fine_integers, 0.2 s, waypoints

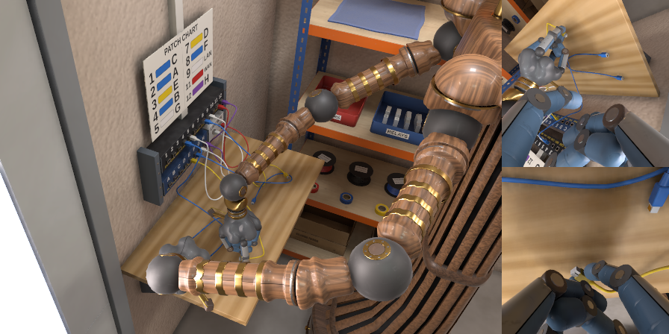R 542 330 38, -19 6 -98, -84 -53 13, 0, tips 0 20 148, 10 1 180, 0 -25 107, -17 -1 183. L 610 561 264, 13 -67 -73, -14 72 -68, 0, tips 0 -21 145, 20 0 179, 0 25 104, -20 0 179. Base. Camera 266 1226 1254, 22 -72 -66, -94 -34 5
54153,32980,3769,26966,-15077,-3001,0,0,1995,14779,1050,75,18017,7,-2466,10707,-1738,-85,18275,60992,56132,26356,-2770,28444,-11212,0,0,-2117,14536,1969,12,17899,0,2454,10440,-1983,-9,17854,0,0,0

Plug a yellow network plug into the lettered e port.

54112,33120,2810,26873,-14936,-2917,0,0,2615,13975,-264,47,17297,9,-2558,11349,-423,-21,17632,60990,56117,26365,-2770,28443,-11219,0,0,-2575,13945,1964,7,17902,0,2526,11060,-1999,-2,17858,6,0,-1
